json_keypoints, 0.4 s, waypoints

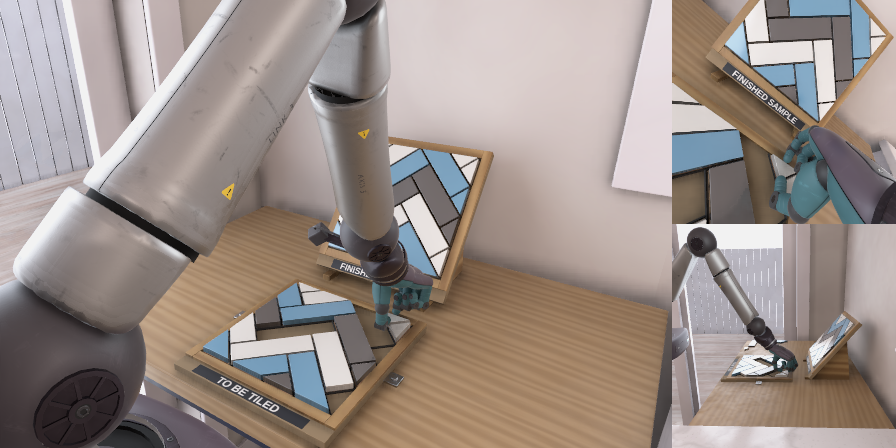R 582 -63 20, 0 0 -100, 99 -15 0, 11, tips 18 28 107, 18 64 108, 6 44 67, -10 41 60, -21 40 54. Base. Camera -101 -276 501, 83 38 -40, 42 -91 0
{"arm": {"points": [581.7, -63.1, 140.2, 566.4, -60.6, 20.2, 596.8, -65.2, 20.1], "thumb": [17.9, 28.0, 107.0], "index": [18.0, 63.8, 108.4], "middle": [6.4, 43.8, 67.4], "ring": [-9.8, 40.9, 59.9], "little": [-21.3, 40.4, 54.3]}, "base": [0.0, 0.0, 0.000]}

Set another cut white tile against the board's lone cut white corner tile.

{"arm": {"points": [582.0, -63.4, 139.9, 567.2, -61.0, 19.9, 596.4, -65.5, 19.9], "index": [17.9, 63.8, 108.4], "middle": [6.4, 43.8, 67.3], "ring": [-9.9, 41.1, 59.6], "little": [-21.3, 40.4, 54.2]}, "base": [0.0, 0.2, 0.000]}
